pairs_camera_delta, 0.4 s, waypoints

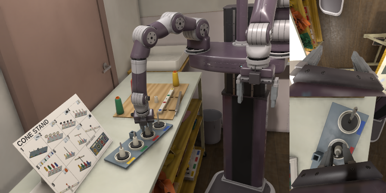R 13 163 1407, 16 70 70, 99 -8 -15, 31. L 373 14 924, 14 90 42, 84 12 -53, 94. Base. Camera 795, -13 -90 -42

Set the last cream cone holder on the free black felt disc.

R: position x=-1 y=-5 z=-2 rotation rx=-0.5 ry=-0.2 rz=+0.2 | L: position x=+0 y=+0 z=+0 | base forward=+0 left=+0 turn_left=+0.0
